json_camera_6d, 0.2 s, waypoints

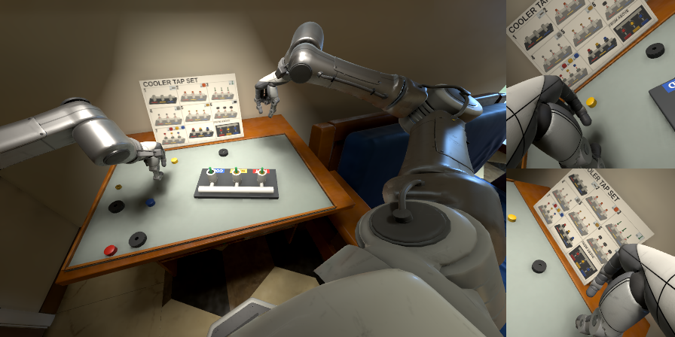R 45 -205 609, 0 71 70, -70 -50 51, 16, tips 15 28 134, 17 74 136, 7 47 80, -11 43 71. L -309 6 577, -1 68 74, 16 73 -67, 15, tips 16 -29 122, 18 -73 123, 7 -47 80, -11 -43 71. Base. Camera 507, 0 -71 -70
{"right": {"position": [0.045, -0.205, 0.609], "rotation": [-0.719, 0.487, -0.496, -0.695, -0.504, 0.512], "gripper": 0.016, "thumb": [0.015, 0.028, 0.134], "index": [0.017, 0.074, 0.136], "middle": [0.007, 0.047, 0.080], "ring": [-0.011, 0.043, 0.071]}, "left": {"position": [-0.309, 0.006, 0.577], "rotation": [0.987, -0.116, 0.115, 0.163, 0.728, -0.666], "gripper": 0.015, "thumb": [0.016, -0.029, 0.122], "index": [0.018, -0.073, 0.123], "middle": [0.007, -0.047, 0.080], "ring": [-0.011, -0.043, 0.071]}, "base": [0.000, 0.000, 0.000]}

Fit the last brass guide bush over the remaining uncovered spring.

{"right": {"position": [0.045, -0.205, 0.609], "rotation": [-0.719, 0.488, -0.495, -0.695, -0.504, 0.513], "gripper": 0.016, "thumb": [0.015, 0.028, 0.134], "index": [0.017, 0.073, 0.135], "middle": [0.007, 0.047, 0.081], "ring": [-0.011, 0.044, 0.071]}, "left": {"position": [-0.360, 0.014, 0.583], "rotation": [0.984, -0.124, 0.131, 0.180, 0.726, -0.664], "gripper": 0.015, "thumb": [0.016, -0.028, 0.122], "index": [0.017, -0.072, 0.124], "middle": [0.007, -0.047, 0.080], "ring": [-0.011, -0.043, 0.071]}, "base": [0.000, 0.000, 0.000]}
